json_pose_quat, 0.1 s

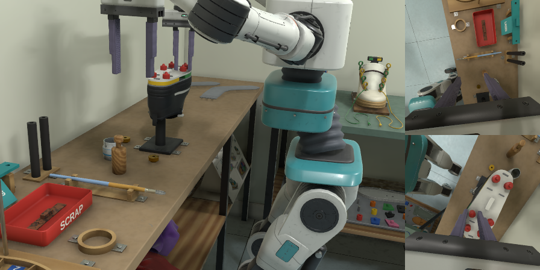R 401 -28 236, 0 0 -100, 95 32 0, 30. L 392 362 291, 0 0 -100, 100 -1 0, 70. Base. Camera -19 1282 485, 24 -91 -32, -96 -27 4
{"right": {"position": [0.401, -0.028, 0.236], "rotation": [0.001, 0.584, 0.812, -0.001], "gripper": 0.030}, "left": {"position": [0.392, 0.362, 0.291], "rotation": [0.002, 0.711, 0.703, 0.000], "gripper": 0.070}, "base": [0.000, 0.000, 0.000]}

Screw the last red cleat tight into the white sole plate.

{"right": {"position": [0.401, -0.027, 0.237], "rotation": [0.001, 0.358, 0.934, -0.001]}}
